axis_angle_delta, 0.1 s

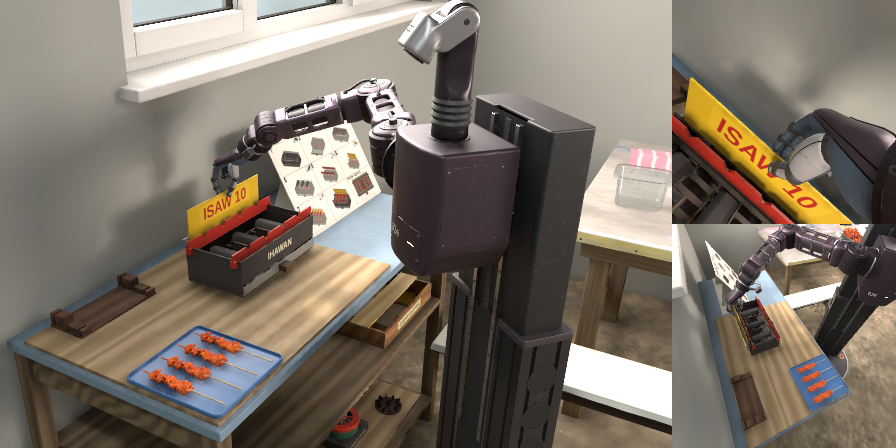R 313 -613 190, 11 1 -99, 74 -67 8, 11, tips 13 27 105, 21 51 105, 7 50 105, -9 36 48, -18 35 43. Base. Camera 614 998 844, -31 -85 -41, -94 34 2

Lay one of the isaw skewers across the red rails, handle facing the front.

position: 0.0 0.0 0.0; gripper: 1.5; thumb: -0.1 -0.2 0.0; index: 0.0 0.3 0.0; middle: -0.1 0.3 0.0; ring: 0.0 -0.1 0.4; little: 0.0 -0.1 0.3
